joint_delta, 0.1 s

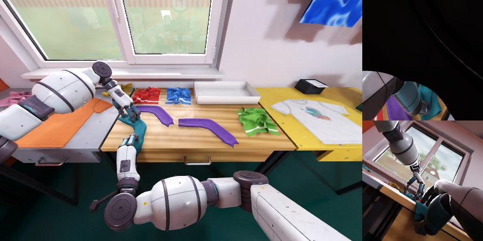R joints 80 10 -92 118 -48 -97 78, 591 219 755, 80 9 -59, 59 6 81, 59, tips 22 18 154, 30 97 155, 6 98 154. L joints 106 46 -63 74 111 -98 -89, 783 296 783, 0 0 -100, 46 89 0, 60, tips 21 -18 153, 30 -98 155, 6 -98 154. Torso joints 268. Base. Head 0 42. Camera 264 0 1223, 74 0 -67, 0 -100 0

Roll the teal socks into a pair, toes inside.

R498499501504497499496492t500503500i500495500m500495500 L500500499501498501500501t500500500i500500501m500500500 B500500500
